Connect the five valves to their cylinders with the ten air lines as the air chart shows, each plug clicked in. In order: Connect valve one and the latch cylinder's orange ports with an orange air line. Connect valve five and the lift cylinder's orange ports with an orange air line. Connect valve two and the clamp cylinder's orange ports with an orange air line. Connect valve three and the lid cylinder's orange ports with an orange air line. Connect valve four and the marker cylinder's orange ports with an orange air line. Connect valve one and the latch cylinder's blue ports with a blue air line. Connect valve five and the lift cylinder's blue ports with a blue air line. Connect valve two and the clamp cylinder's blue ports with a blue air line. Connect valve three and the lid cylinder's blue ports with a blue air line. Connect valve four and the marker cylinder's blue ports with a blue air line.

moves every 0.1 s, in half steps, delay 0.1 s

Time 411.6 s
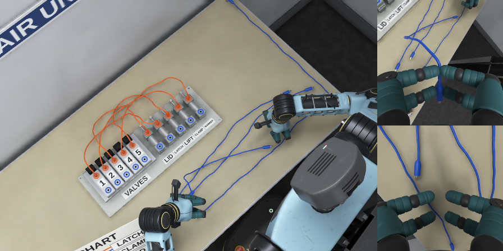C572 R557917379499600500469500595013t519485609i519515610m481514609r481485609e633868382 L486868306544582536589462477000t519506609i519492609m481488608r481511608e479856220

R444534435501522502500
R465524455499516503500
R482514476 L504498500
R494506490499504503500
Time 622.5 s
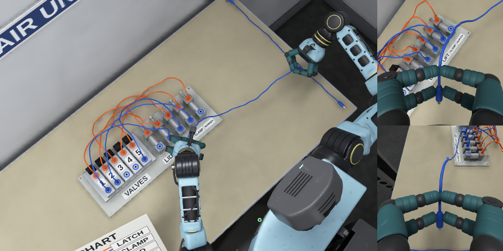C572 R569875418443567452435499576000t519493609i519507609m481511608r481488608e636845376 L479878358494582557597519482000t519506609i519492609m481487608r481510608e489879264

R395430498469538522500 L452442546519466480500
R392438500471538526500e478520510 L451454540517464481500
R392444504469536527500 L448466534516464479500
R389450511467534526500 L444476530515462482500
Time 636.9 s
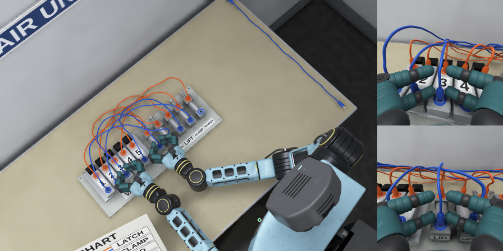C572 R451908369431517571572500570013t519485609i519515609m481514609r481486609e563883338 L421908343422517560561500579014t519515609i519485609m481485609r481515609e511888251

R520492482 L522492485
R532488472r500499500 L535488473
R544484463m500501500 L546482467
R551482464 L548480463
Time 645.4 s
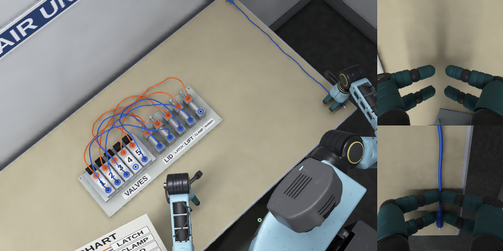C572 R620931413499600501575500566000t519494610i519508609m481512608r481487609e643861342 L475918320501600501566500425013t519515609i519486609m481485609r481514609e483880246

Rt500503497i500494496m500494497r500505497
hold
R502506499m500496498
R502502499
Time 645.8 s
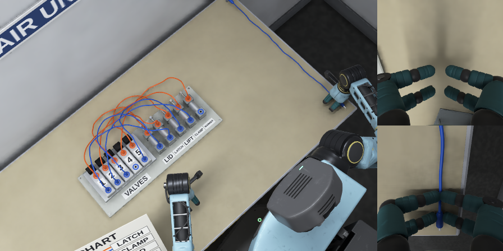C572 R620931414499600501575500566000t519494609i519507608m481511608r481488608e643861342 L475918320501600501566500425013t519515609i519486609m481485609r481514609e483880246

R502500499
R502496499
R502490499
R501484497
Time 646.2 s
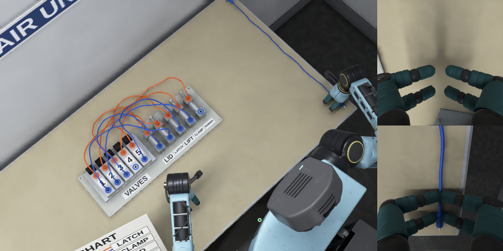C572 R620931414499600501575500566000t519493609i519507609m481511608r481488608e643861341 L475918320501600501566500425013t519515609i519486609m481485609r481514609e483880246

R499476498
R498474497
R501474497
R501476497e508488502
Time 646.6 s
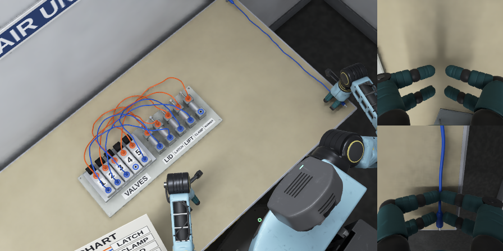C572 R620927414499600501575500566000t519493609i519507609m481511608r481488608e644860341 L475918320501600501566500425013t519515609i519486609m481485609r481514609e483880246

R501482497
hold
hold
hold
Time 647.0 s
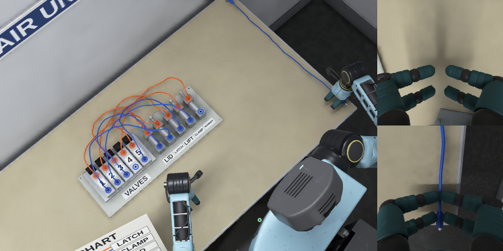C572 R620925414499600501575500566000t519493609i519507609m481511608r481488608e645859341 L475918320501600501566500425013t519515609i519486609m481485609r481514609e483880246

hold
R497490495498500501500
R492478493494500501500
R481454488489504504500
R472432484483508510500
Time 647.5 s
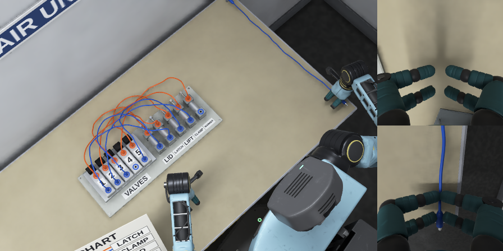C572 R619924413498600500575502566000t519493609i519507609m481511608r481488608e645858341 L475918320501600501566500425013t519515609i519486609m481485609r481514609e483880246

R458410476477516520500
R450394469472522528500
R443382466472526535500
R441378465474530538500e499498510
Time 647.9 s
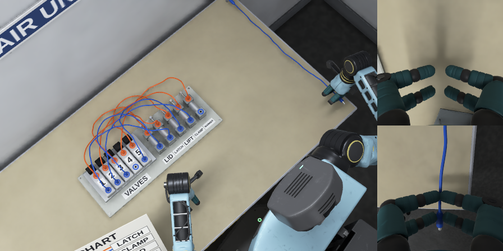C572 R612908409487598488580518557000t519493609i519507609m481511608r481488608e645858343 L475918320501600501566500425013t519515609i519486609m481485609r481514609e483880246

R439374466479530540500e508486507
R438370469482530538500e517470506
R437366471487526533500e515474510
R437362474490522527500
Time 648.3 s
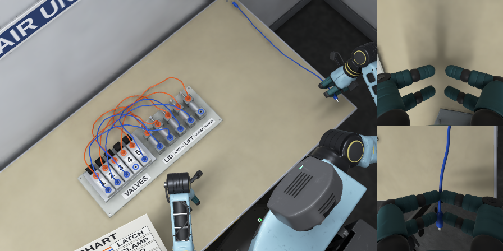C572 R602888404464592482582540540000t519493609i519507609m481511608r481488608e646857344 L475918320501600501566500425013t519515609i519486609m481485609r481514609e483880246

R440360477494518522500
R445358476497514518500e508470534
R449358476498508520500e510464538
R456356475498502524500e506468543
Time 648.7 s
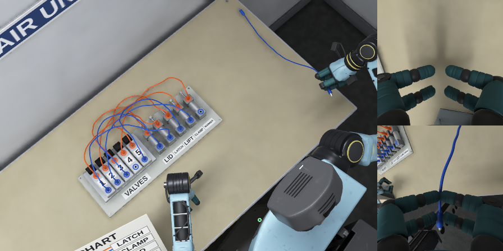C572 R592865401452586484581550531000t519493609i519507609m481511608r481488608e647854348 L475918320501600501566500425013t519515609i519486609m481485609r481514609e483880246

R459354473500496532500e495480547
R463354473500492539500
R464356470500488544500
R467356466497486548500
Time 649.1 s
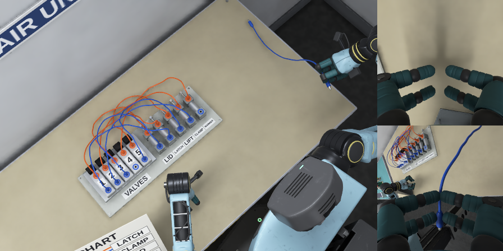C572 R585841397439577484571563532000t519493609i519507609m481511608r481488608e647849355 L475918320501600501566500425013t519515609i519486609m481485609r481514609e483880246

R465358460498484549500
R464358454500480548500
R462360450503478545500
R459360449503478542500
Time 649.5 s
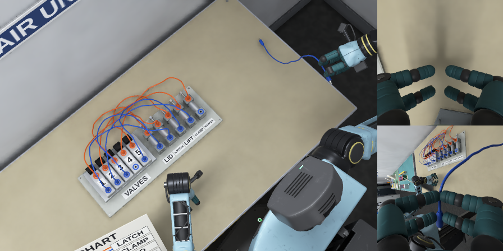C572 R579818392423559478549578538000t519493609i519507609m481511608r481488608e644847363 L475918320501600501566500425013t519515609i519486609m481485609r481514609e483880246

R454364448507478540500
R448368442509476539500
R436380433509474536500
R424398424508472534500
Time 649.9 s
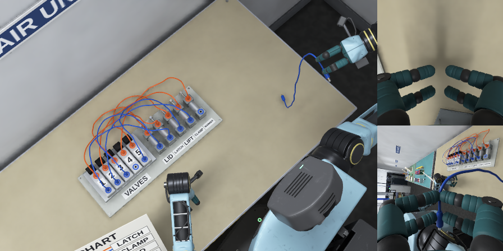C572 R571796383415544470527584546000t519493609i519507609m481511608r481488608e641841373 L475918320501600501566500425013t519515609i519486609m481485609r481514609e483880246

R409432414504474528500
R396464407501476522500
R389488403496480516500
R383498401494482513500
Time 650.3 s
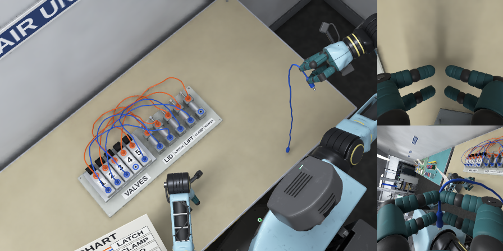C572 R556785370415533459509585551000t519493609i519507609m481511608r481488608e638834379 L475918320501600501566500425013t519515609i519486609m481485609r481514609e483880246

R381502402491484508500
R381504402490486506500
R382504404489486504500
R386506406487486505500
